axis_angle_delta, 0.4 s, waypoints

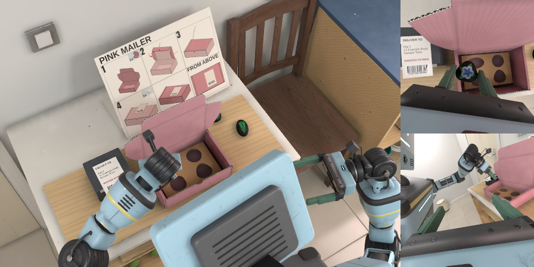R 402 -237 232, 11 99 -13, 98 -13 -15, 110. L 620 105 138, 48 -4 -87, -11 -99 -1, 49. Base. Camera -30 228 1355, 50 -19 -85, -32 -95 3

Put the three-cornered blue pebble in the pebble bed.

right position: 0.0 0.0 0.0
left position: -0.1 -13.1 -1.3; rotation: 0.00 -0.02 1.00 13.9; gripper: 4.2
